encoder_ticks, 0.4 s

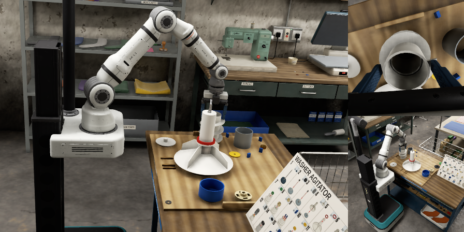R joints -14 35 99 0 46 112, 598 132 157, 0 0 -100, 99 -16 0, 92. Torso joints 513. Base. Camera 88 -1752 917, 16 91 -37, 99 -13 9
1893,2446,3173,2051,2570,3328,92,513,0,0,2048

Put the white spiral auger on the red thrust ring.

1892,2446,3173,2051,2570,3326,66,513,0,0,2048
